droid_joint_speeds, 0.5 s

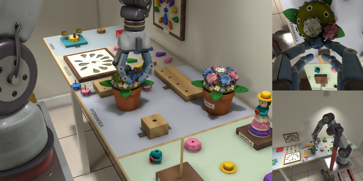R joints -35 32 118 1 35 39, 637 261 133, -8 -4 -100, 99 -10 -8, 31, tips 18 -24 146, 18 23 146, -18 17 145, -18 -18 146. Torso joints 449. Base. Camera 304 -577 585, 33 81 -48, 92 -39 -4

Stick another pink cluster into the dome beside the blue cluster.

[0.00, 0.00, 0.00, 0.00, 0.00, 0.00, 0.72, 0.000, -0.002, -0.001, 0.000, 0.006, 0.000, 0.000, 0.014, 0.003, 0.000, -0.012, 0.002, 0.000, 0.000, 0.000, 0.000]
